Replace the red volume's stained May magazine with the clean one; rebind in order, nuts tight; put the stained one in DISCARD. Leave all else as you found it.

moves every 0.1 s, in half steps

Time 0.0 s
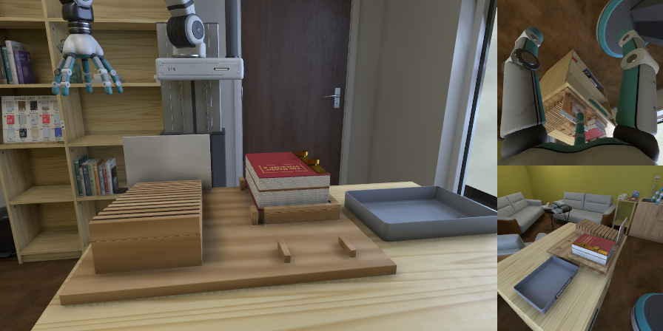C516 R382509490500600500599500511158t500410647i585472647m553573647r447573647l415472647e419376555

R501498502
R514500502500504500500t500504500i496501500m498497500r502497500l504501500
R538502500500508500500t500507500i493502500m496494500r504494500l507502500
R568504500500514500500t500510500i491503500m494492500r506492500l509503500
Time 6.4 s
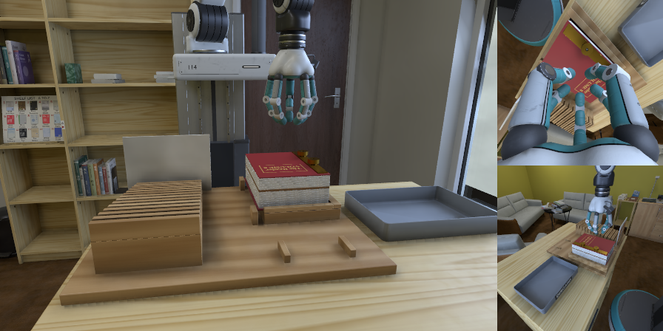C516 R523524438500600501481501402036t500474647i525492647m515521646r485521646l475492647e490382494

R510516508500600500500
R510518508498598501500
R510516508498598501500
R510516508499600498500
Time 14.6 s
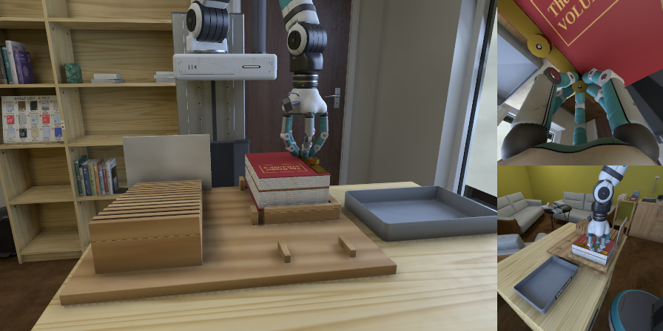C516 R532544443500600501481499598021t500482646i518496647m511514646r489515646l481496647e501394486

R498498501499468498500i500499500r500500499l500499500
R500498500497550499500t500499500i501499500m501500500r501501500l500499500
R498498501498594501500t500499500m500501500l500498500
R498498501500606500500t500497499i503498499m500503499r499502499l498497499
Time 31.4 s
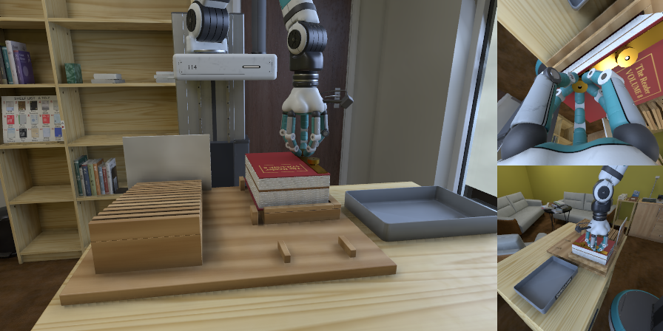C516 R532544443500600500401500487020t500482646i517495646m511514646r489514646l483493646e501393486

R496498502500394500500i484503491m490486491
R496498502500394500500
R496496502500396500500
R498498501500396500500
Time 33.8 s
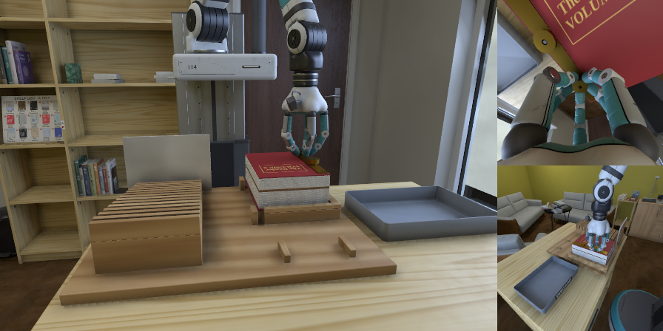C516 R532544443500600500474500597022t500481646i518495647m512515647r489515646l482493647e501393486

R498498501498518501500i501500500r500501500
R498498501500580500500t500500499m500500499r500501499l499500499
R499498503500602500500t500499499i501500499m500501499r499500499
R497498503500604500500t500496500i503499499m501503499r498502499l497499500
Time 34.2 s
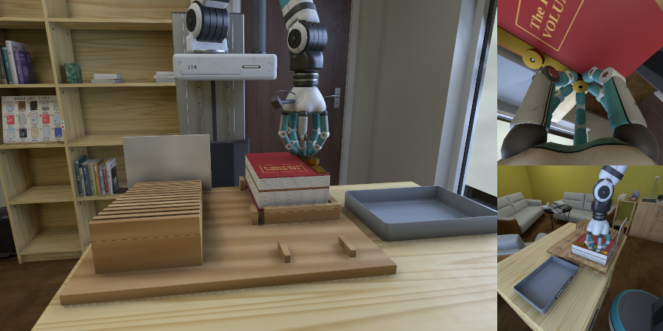C516 R532544443500600500521500598025t500480646i519494647m514516647r489517646l481493646e501393486

R497498503500604500500r497502500
R496498502500606500500m501502500r498502500
R498498501500606500500i502499500
R498498501500604500500m500501500l499500500
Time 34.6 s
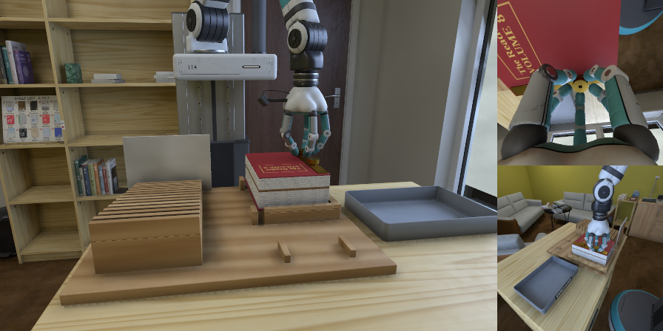C516 R532544443500600500589500545031t500477646i522493646m514518646r486519646l478493646e501393486

R498498501500604500500r500500501
R497498503500604500500i500500501
R497498503500604500500
R498498501500604500500
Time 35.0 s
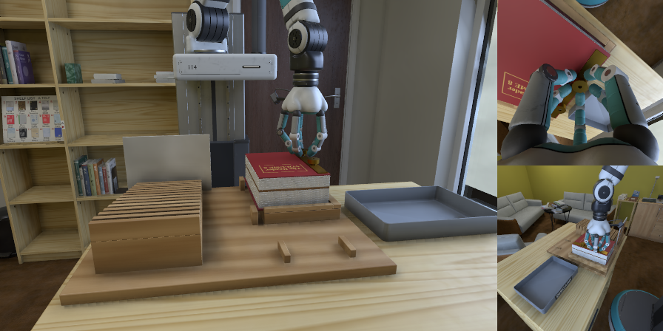C516 R532543443500600500595500469031t500477646i523493647m514519646r486519647l478493646e501393486

R498498501500604500500
R496498502500604500500
R496498502500606500500
R498498501500606500500
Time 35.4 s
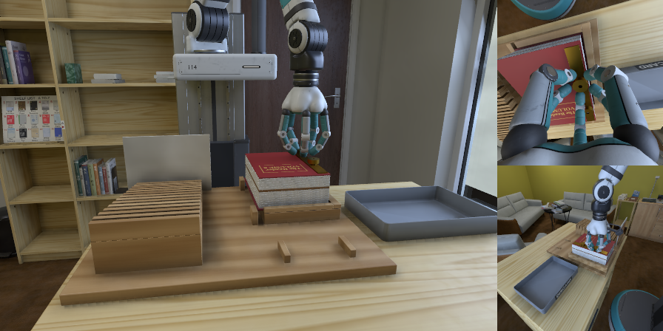C516 R532543443499600500544501410031t500477646i523493647m514519646r486519647l478493646e501393486

R499498503500604500500
R499498503500604500500
R497498503499604498500
R496498502499604498500
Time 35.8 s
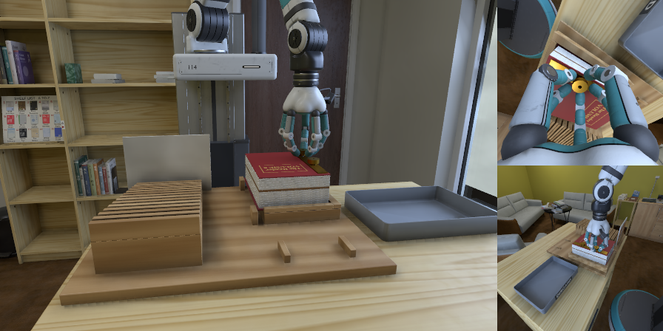C516 R532544443500600500467500406031t500477646i523493647m514519646r486519647l478493646e501393486

R496498502500604500500
R498498501500604500500
R498498501500604500500
R498498501500604500500
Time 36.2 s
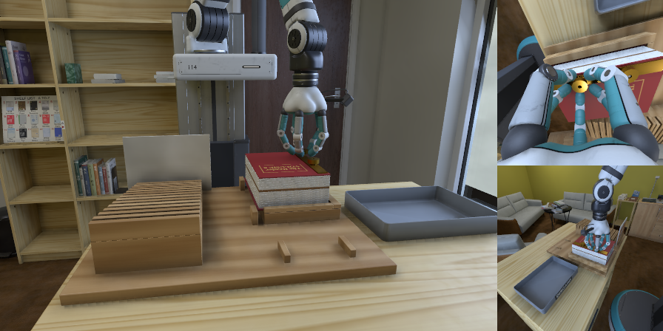C516 R532544443500600500410500457031t500477646i523493647m514519646r486519647l478493646e501393486

R499498503500604500500
R497498503500604500500t500501501i498501500m499500501r501499500l501500501
R496498502500606500500t500504501i495502500m497497501r503496500l504501501
R498498501500602500500t500505500i495502500m497496500
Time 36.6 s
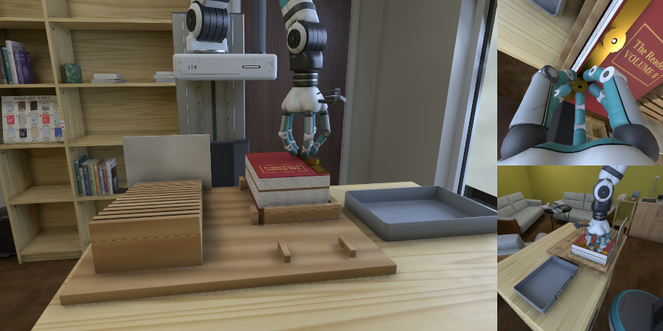C516 R532544443500600500406500534027t500479647i520494647m513518647r487517647l479493647e501393486

R498498501500568500500t500506500i494502500m496495500r503496500l506502500
R499498503500528500500t500506499i496501499m496495499r500499499l506502499
Rt500501499i497501499m499499499r501498499l503501499
Rt500504497i492503495m495494496r505493496l508502495
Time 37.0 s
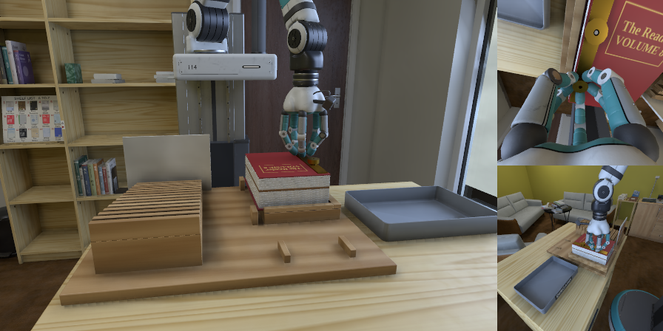C516 R532543443500600500416500554023t500482647i518494648m512516647r488517647l481494648e501393486

Rt500509495i485505492m491489492r509488493l514504492
Rt500512493i481507488m489485489r511485490l518505489
R496498502500482500500i482506489m489486490
R496496502500442500500t500511494l517504490
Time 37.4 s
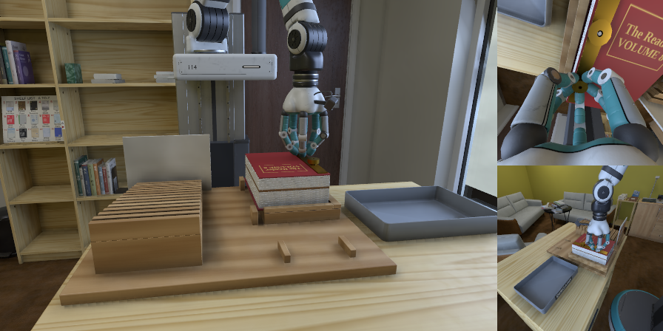C516 R532544443500600501410500544020t500483646i517494647m510515646r488514646l482495647e501393486

R496496502500410500500r511487491
R497496503500398500500r512488491
R497496503499396498500
R496496502499396498500
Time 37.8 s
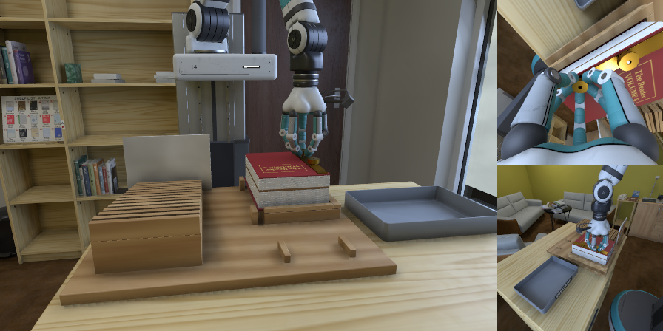C516 R532544443500600500405500469020t500483646i517494647m510515646r488514646l482494647e501393486

R496496502500396500500
R498496501500394500500
R498496501500394500500
R498496501500396500500
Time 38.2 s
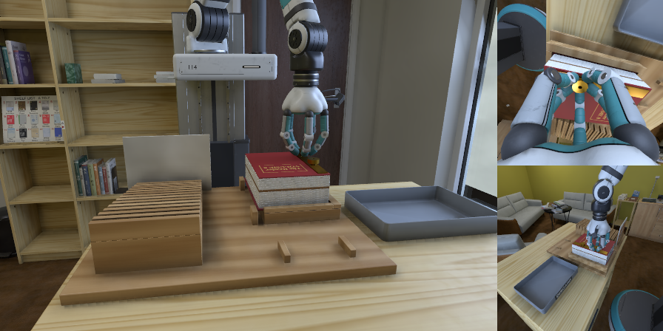C516 R532544443500600501447500415020t500483646i517494647m510515646r488514646l482494647e501393486

R498496501500396500500
R498496501499396498500
R498496501499396498500
R498496501500394500500i482505490m491486491r513489491
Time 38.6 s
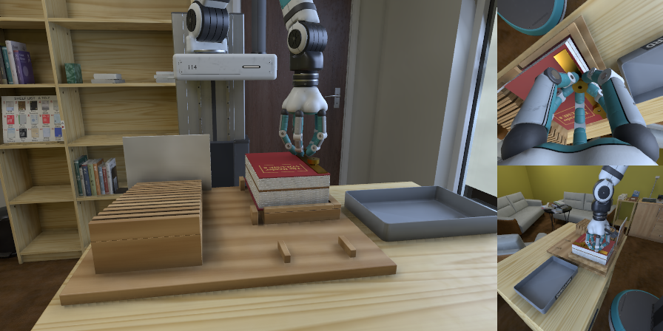C516 R532544443500600500532500405020t500483646i517494647m510515646r488514646l482494647e501393486

R498496501500394500500
R498496501500396500500
R498496501500396500500
R498496501499396498500m490487491l517503491
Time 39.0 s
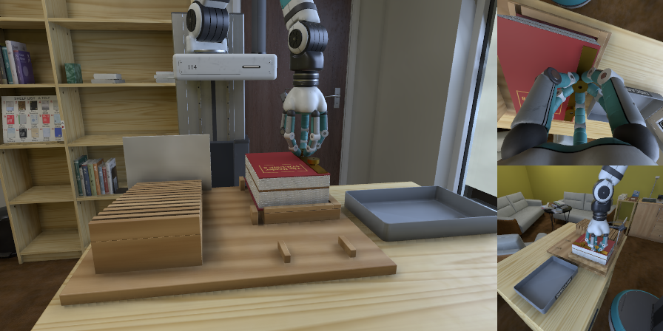C516 R532544443500600500590501457020t500482646i517494647m511514646r489515646l482495646e501393486

R498496501499396498500
R498496501500394500500
R498496501500394500500
R499498503500396500500
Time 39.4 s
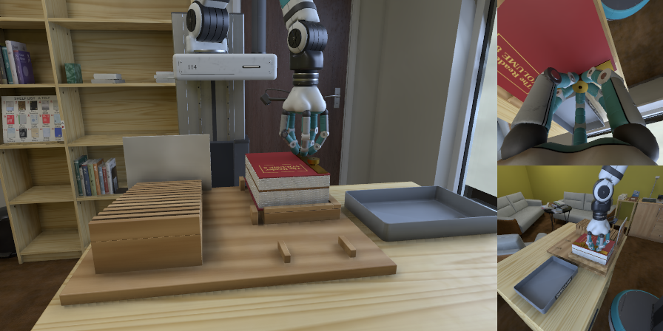C516 R532543443500600500597500525020t500483646i518494647m511514646r490515646l482495647e501393486

R499498503500396500500
R496498502500396500500
R496498502499396498500
R497498503499396498500i482507489m489487491l518502491
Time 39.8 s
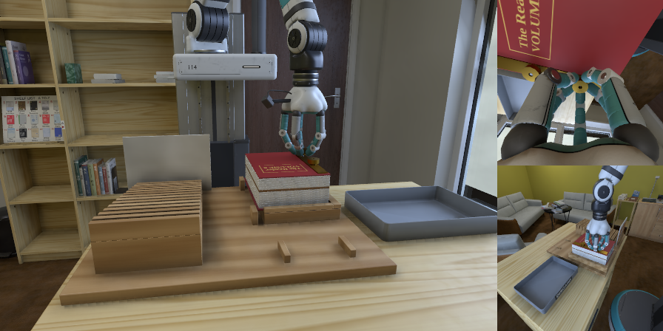C516 R532543443500600500542500591020t500483646i517494647m511514646r490515646l482495647e501393486

R499498503500396500500
R498498501500394500500
R496498502500396500500
R496498502499428498500
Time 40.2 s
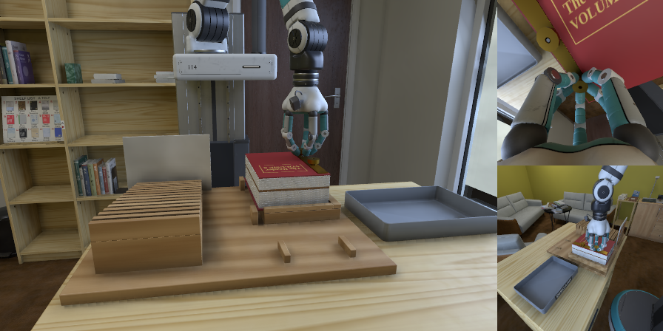C516 R532543443500600500468500595020t500483646i518494647m511514646r490515646l483494647e501393486

R499498503499470498500
hold
hold
R496498502500500500500
R496494502
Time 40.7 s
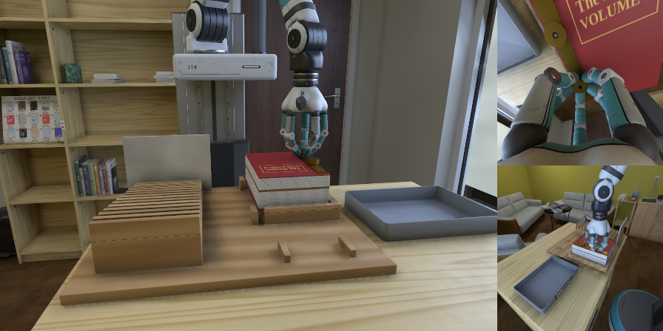C516 R532543443500600500461500592020t500483646i518494647m511514646r490515646l483494647e501393486

R496492502
R499490503
R499490503
R498488501
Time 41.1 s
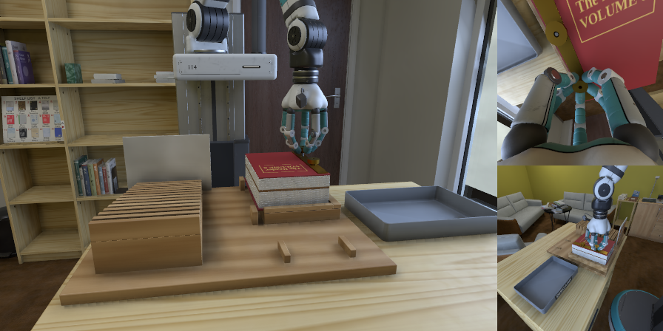C516 R532542443500600500461500592020t500483646i518494647m511514646r490515646l483494647e501392487

R498488501
hold
hold
R488492488500526500500
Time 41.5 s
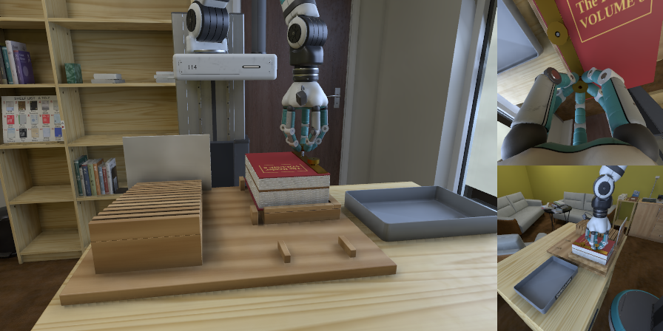C516 R532541443500600500464500593020t500483646i518494647m511514646r490515646l483494647e500392487

R479486472500554500500
R469486457500582500500
R463488449500602500500
R462494445500610500500
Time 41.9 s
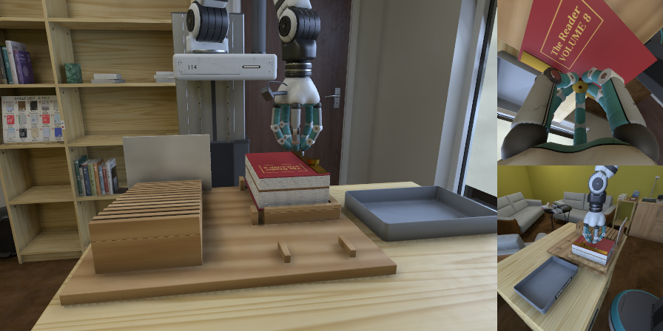C516 R525538432501600500529500596020t500483646i518494647m511514646r490515646l483494647e496392484

R462498445500614500500
R462500445498614501500
R463500447499614503500i481506489m488488491r511489492l518502490
R463500447500614500500
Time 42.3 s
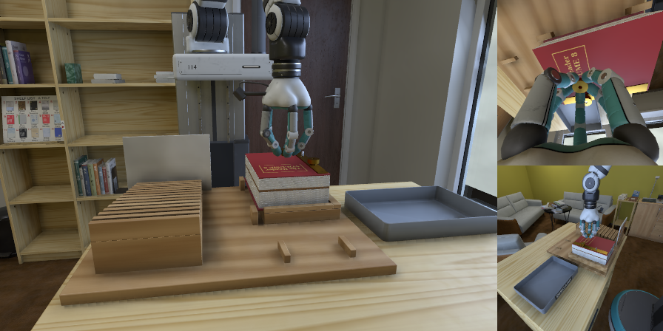C516 R518539420500600500592500540020t500483646i518494647m511515646r489515646l483494647e492395479

R462500445500614500500
R460502446500614500500
R463500447498614501500
R463500447498614501500
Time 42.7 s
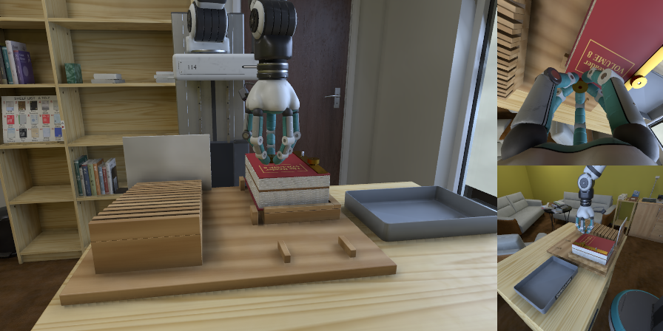C516 R511539409500600500594500466020t500483646i518494647m511515646r489515646l483494647e488400473

R463500447500614500500
R462500445500616500500
R462500445498616501500i481505489m490487491r512490492l518503490
R462500445498614501500
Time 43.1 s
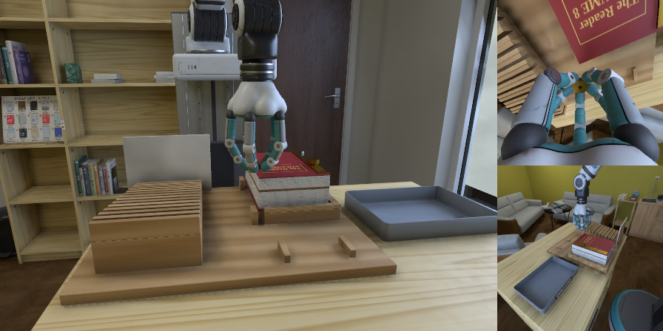C516 R503540396499600500534501406020t500483646i518494647m511515646r489515646l483494647e484405467

R463504447499612498500
R465522452499610498500
R471544460498602501500
R481570478498576501500
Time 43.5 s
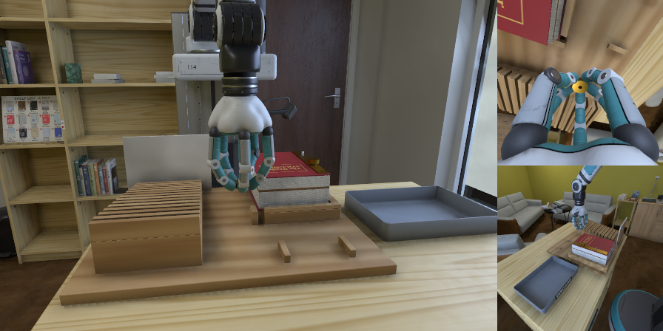C516 R496545386500600501455500411020t500483646i517494647m511514646r489515646l483494647e481415460

R492586493498550501500
R498586501500536500500
R499576503499526498500
R499554503497516499500
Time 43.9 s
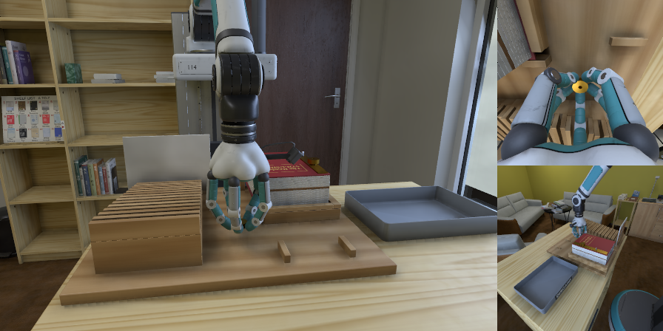C516 R495564384500600501430500429020t500483646i517494647m511514646r489515646l483494647e481428454

R497534503t500508496i485505492m492490493r509492494l513503493
R498514501t500503499i495502498m497496498r503497498l505501498
R498502501500500500500t500499500i501500500m500501500r500501500l500499500
Rl500499500
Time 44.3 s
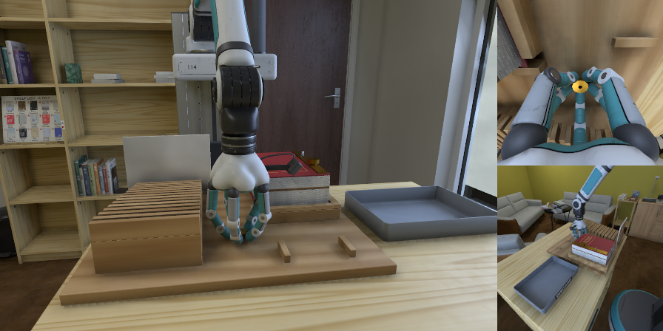C516 R495569384500600500428500431022t500482647i519494647m512515647r489516647l481494647e481432453

Rm500501500r500501500l500499500
Rt500499499i500500499m500500499l499499499
Rt500497499i502499499m502502499r499502499l497499499
Rt500493500i507498499m504505499r496506499l493498499
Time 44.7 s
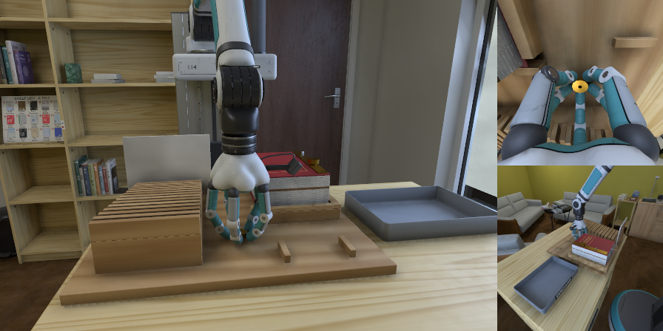C516 R495569384500600500428500431025t500480646i520493647m512516646r488517647l480493647e481432453

Rm503505500r496505500l494498500
Ri504499500r497503501l496499500
Rl499500500
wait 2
R498476501500512500500
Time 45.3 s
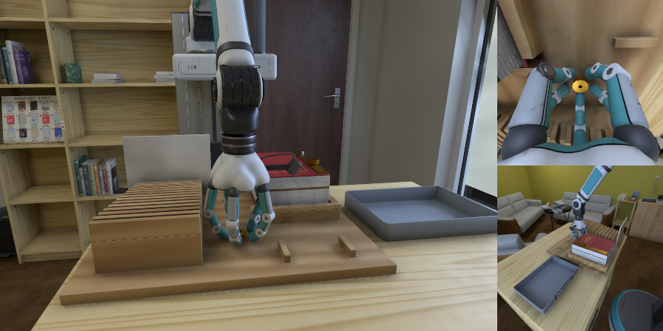C516 R495569384500600500428500431037t500474646i525492646m515521646r484521647l475492646e481432453

R498448501500526500500
R498416501499540498500
R498398505499552498500
R503388507500560500500
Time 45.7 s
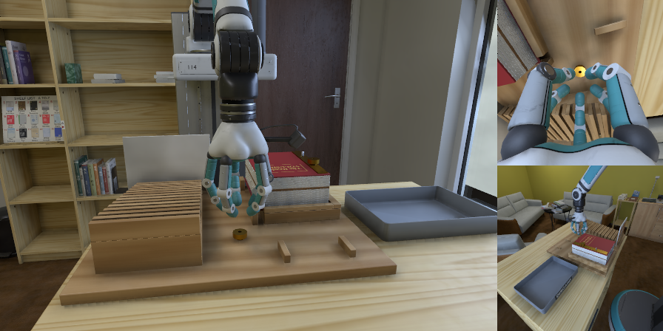C516 R495556384500600500414500450037t500474646i525492646m515521646r484521647l475492646e480419458

R512394517503564501500
R537424538502566499500
R561456562500566500500
R576480575500562500500
